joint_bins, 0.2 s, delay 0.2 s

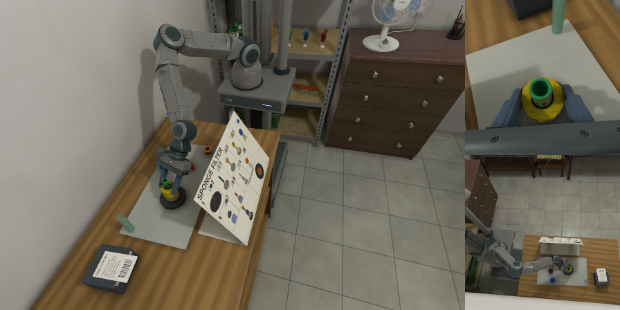R joints 42 62 53 97 62 -39 92, 741 -99 83, 66 -17 -73, -24 -97 1, 54. Torso joints 551. Base. Camera 1116 361 824, -60 -28 -75, -33 94 -9

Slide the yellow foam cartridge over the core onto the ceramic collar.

127 130 127 127 126 128 129 120 128 128 128 128
